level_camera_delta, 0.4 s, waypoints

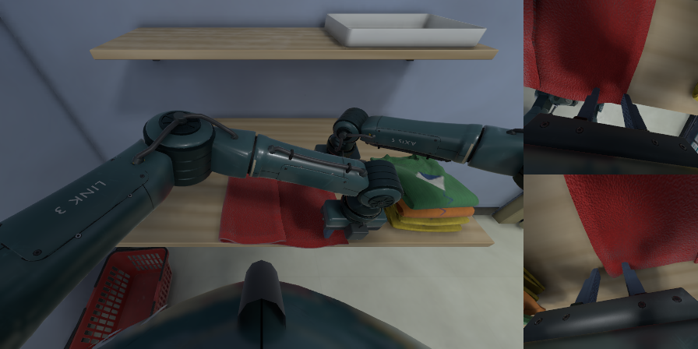R 199 449 445, -1 98 21, -100 -1 0, 40. L 183 446 247, 0 99 14, 100 0 -1, 40. Base. Head 0 45. Camera 1255, 0 71 71, 100 0 0

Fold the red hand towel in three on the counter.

R494497499 L501501500500500500500 B500500500
